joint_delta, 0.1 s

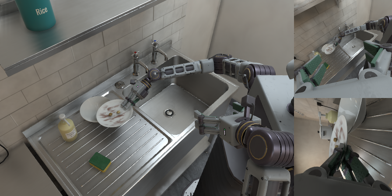R joints 6 59 -14 97 -67 37 38, 639 -343 400, 65 65 -39, -38 -16 -91, 5. L joints 76 47 -19 134 -68 84 18, 322 64 859, 24 -80 -55, -96 -28 -1, 112. Torso joints 452. Camera 523 494 1414, 0 -66 -75, -100 -1 1

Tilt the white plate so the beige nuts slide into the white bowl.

R549510474480506547589495 L500500501500500500500500
